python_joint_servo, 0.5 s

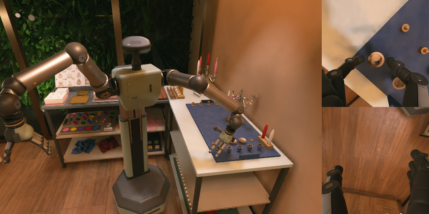R joints 149 17 121 83 40 60 68, 439 -632 360, 0 0 -100, 0 100 0, 126, tips 0 -75 145, 23 74 147, 0 74 147, -23 74 147. L joints 105 -3 131 79 64 33 129, 523 387 69, -23 -12 -97, -38 93 -2, 42, tips 0 31 145, 23 -102 129, 0 -29 146, -23 -103 129. Torso joints 778. Base. Camera 1221 -414 914, -78 40 -48, 45 89 1
right.servo_j([2.596, 0.294, 2.116, 1.449, 0.698, 1.055, 1.181])
right.gripper.move(0.126)
right.move_thumb(0.000, -0.075, 0.145)
right.move_index(0.023, 0.074, 0.147)
right.move_middle(0.000, 0.074, 0.147)
right.move_ring(-0.023, 0.074, 0.147)
left.servo_j([1.832, -0.061, 2.284, 1.386, 1.117, 0.569, 2.257])
left.gripper.move(0.042)
left.move_thumb(0.000, 0.031, 0.145)
left.move_index(0.023, -0.102, 0.129)
left.move_middle(0.000, -0.029, 0.146)
left.move_ring(-0.023, -0.103, 0.129)
torso.move(0.778)
base.move(0.000, 0.000, 0.000)

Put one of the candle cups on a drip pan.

left.servo_j([1.781, -0.065, 2.270, 1.360, 1.128, 0.528, 2.275])
left.gripper.move(0.027)
left.move_thumb(0.000, 0.026, 0.145)
left.move_index(0.023, -0.102, 0.130)
left.move_middle(0.000, -0.023, 0.146)
left.move_ring(-0.023, -0.102, 0.130)
